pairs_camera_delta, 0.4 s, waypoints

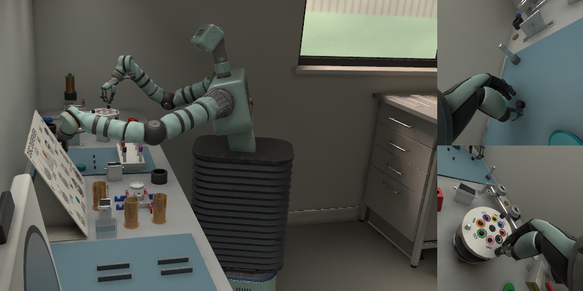R -527 -212 2328, -7 94 32, -82 14 -56, 0, tips 14 34 105, 18 44 105, 3 44 104. L -598 48 1830, -6 95 32, 82 23 -52, 27, tips 13 -20 105, 20 -59 105, 5 -59 105. Base. Camera 713, 6 -94 -32

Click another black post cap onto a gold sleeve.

R: position x=-1 y=+19 z=+6 rotation rx=-0.1 ry=-0.1 rz=+0.0 thumb thumb_x=+1 thumb_y=+1 thumb_z=+0 index index_x=+0 index_y=+0 index_z=+0 middle middle_x=+0 middle_y=+0 middle_z=+0 | L: position x=+1 y=+17 z=+6 grip=-1 thumb thumb_x=+0 thumb_y=+0 thumb_z=+0 index index_x=+0 index_y=+1 index_z=+0 middle middle_x=+0 middle_y=+0 middle_z=+0 | base forward=+0 left=-1 turn_left=+0.0
